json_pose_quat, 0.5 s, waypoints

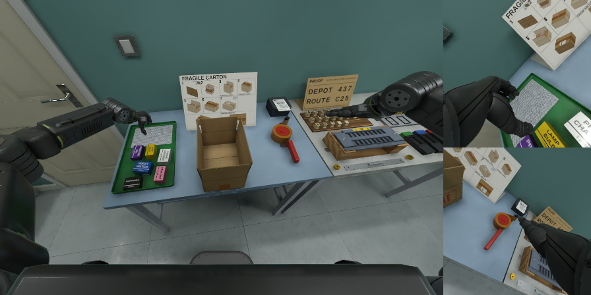R 496 -402 1144, -17 0 -99, 99 -1 -17, 24, tips 47 87 62, 22 120 81, 3 129 86, -15 119 85, -33 104 70. L 651 350 1009, 0 0 -100, -100 1 0, 58, tips 13 -4 104, 18 -75 106, 4 -74 105, -10 -75 102, -24 -77 91. Base. Head 0 52. Camera 125 0 1528, 61 0 -79, 0 -100 0
{"right": {"position": [0.496, -0.402, 1.144], "rotation": [0.059, -0.707, -0.702, 0.062], "gripper": 0.024, "thumb": [0.047, 0.087, 0.062], "index": [0.022, 0.120, 0.081], "middle": [0.003, 0.129, 0.086], "ring": [-0.015, 0.119, 0.085], "little": [-0.033, 0.104, 0.070]}, "left": {"position": [0.651, 0.350, 1.009], "rotation": [0.001, 0.705, -0.709, 0.001], "gripper": 0.058, "thumb": [0.013, -0.004, 0.104], "index": [0.018, -0.075, 0.106], "middle": [0.004, -0.074, 0.105], "ring": [-0.010, -0.075, 0.102], "little": [-0.024, -0.077, 0.091]}, "base": [0.000, 0.000, 0.000], "head": [-0.001, 0.909]}

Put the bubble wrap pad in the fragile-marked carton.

{"right": {"position": [0.498, -0.402, 1.143], "rotation": [0.060, -0.707, -0.702, 0.063], "gripper": 0.025, "thumb": [0.047, 0.087, 0.063], "index": [0.022, 0.120, 0.082], "ring": [-0.015, 0.121, 0.082], "little": [-0.033, 0.105, 0.070]}, "left": {"position": [0.653, 0.349, 1.008], "rotation": [0.001, 0.705, -0.709, -0.001], "index": [0.018, -0.075, 0.105]}, "base": [0.108, -0.036, 0.112], "head": [0.001, 0.909]}
